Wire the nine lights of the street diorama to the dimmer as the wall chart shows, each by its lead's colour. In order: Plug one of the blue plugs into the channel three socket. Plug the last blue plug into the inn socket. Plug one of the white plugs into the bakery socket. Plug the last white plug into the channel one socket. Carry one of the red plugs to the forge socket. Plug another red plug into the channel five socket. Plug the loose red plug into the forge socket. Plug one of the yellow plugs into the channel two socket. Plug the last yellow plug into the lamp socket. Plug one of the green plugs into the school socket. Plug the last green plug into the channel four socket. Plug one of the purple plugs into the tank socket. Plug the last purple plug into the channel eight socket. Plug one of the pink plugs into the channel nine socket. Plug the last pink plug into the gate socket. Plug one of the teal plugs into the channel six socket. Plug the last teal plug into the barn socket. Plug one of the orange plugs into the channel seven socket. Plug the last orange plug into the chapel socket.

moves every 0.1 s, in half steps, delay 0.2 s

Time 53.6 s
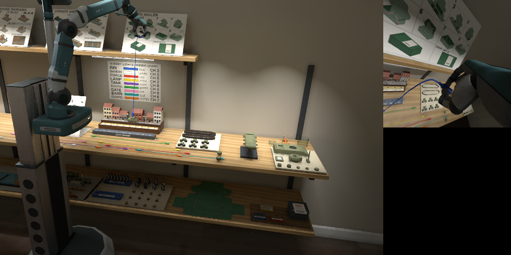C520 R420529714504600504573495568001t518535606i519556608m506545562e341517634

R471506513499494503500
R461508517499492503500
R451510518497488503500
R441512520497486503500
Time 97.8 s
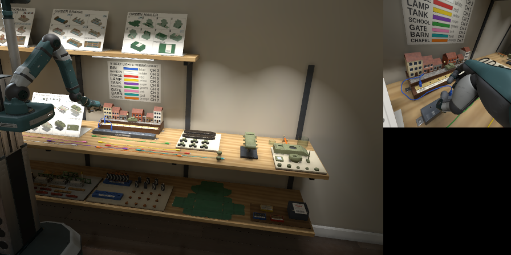C520 R333661742488586549589487544012t517528606i518566607m507544574e301537677

R516526398471488479500
R512522417477490483500
R507518438481492488500
R504510464489496493500
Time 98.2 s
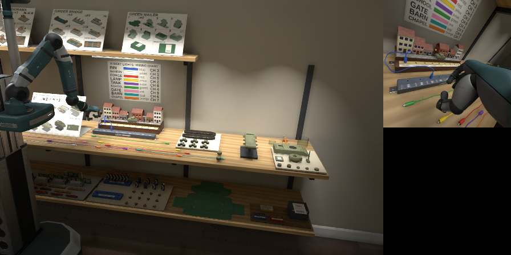C520 R337667718501596529582483555012t517528606i518566607m507544574e306536672

R501504487
hold
hold
hold
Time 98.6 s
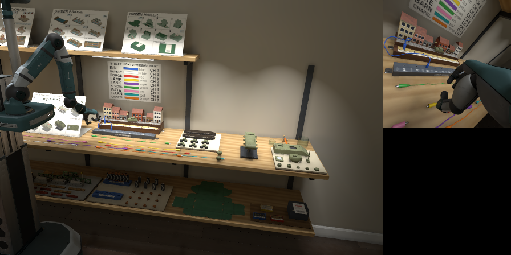C520 R338669712504597523579483558012t517528606i518566607m507544574e307536671

hold
B496500500
B485500500
B470500500
B456500500
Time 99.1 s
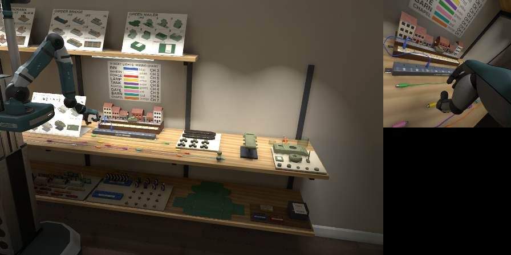C520 R337669712504597523580483558012t517528606i518566607m507544574e304536672

B447500501
B443500501
B444500501
B451500500
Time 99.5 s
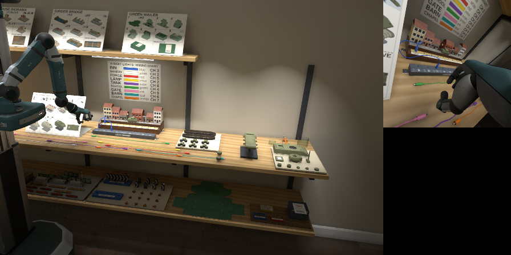C520 R318669715504597523579483558012t517528606i518566607m507544574e283536675

B462500500
B477500500
hold
hold
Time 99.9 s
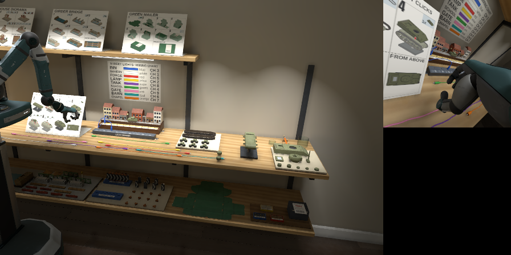C520 R298669718504597523579483558012t517528606i518566607m507544574e267536677

hold
hold
hold
hold
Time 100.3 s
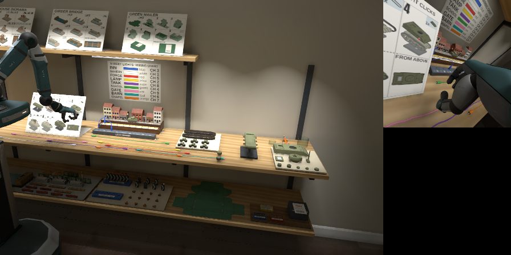C520 R298669718504597523579483558012t517528606i518566607m507544574e267536677

R502500499
hold
hold
R509510484492496495500
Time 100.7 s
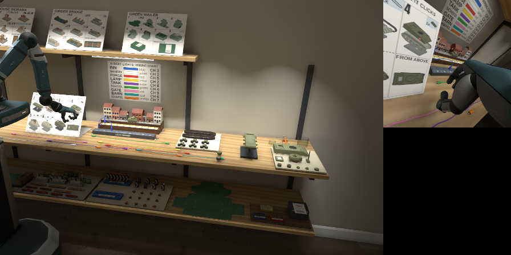C520 R298669718504597523579483558012t517528606i518566607m507544574e267536677

R519524465483490489500
R525536446475486486500
R528544432468482482500
R530556419461476480500
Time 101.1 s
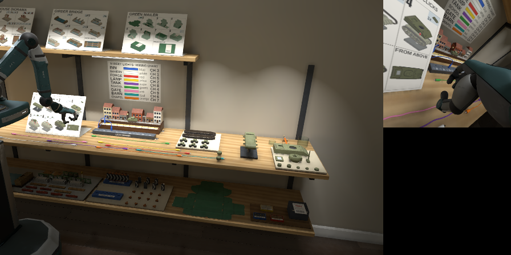C520 R301673713508598515576484563012t517528606i518566607m507544574e271539677

R529564412459474481500
R525570423465476485500
R516570441473482491500
R507562467485490495500
